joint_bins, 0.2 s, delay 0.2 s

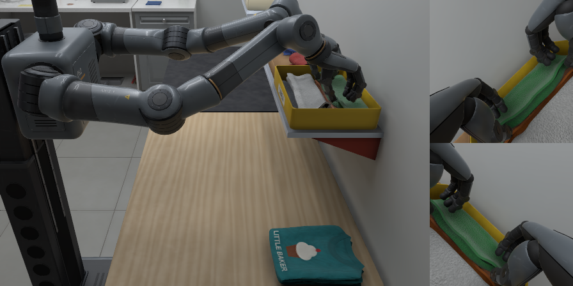R joints 78 31 -36 58 44 -70 24, 813 -141 376, 19 2 -98, 97 15 19, 21, tips 17 27 124, 25 65 124, 6 65 124, -14 66 121. L joints 86 12 -30 40 34 -68 23, 816 19 371, 17 -4 -98, -96 20 -18, 22, tips 16 -27 124, 25 -66 125, 6 -66 124, -14 -66 121. Torso joints 680. Base. Camera 476 -1061 782, 1 86 -51, 100 -1 0

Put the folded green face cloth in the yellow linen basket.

128 130 130 134 131 117 129 70 128 126 128 128 130 128 128 130 128 128 130 128 126 129 131 137 129 116 130 70 128 130 128 128 126 128 128 127 128 128 126 128 128 128 128 128
